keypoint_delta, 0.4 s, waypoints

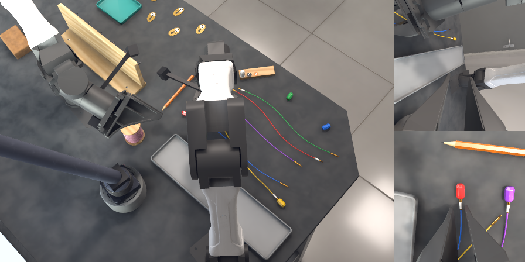R -106 1048 578, -17 99 5, 34 1 94, 17. L -170 906 505, 81 41 -42, 12 -82 -56, 26. Camera 1073, -8 89 45, 100 9 0

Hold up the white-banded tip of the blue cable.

R500510501 L500500500500500500500500500
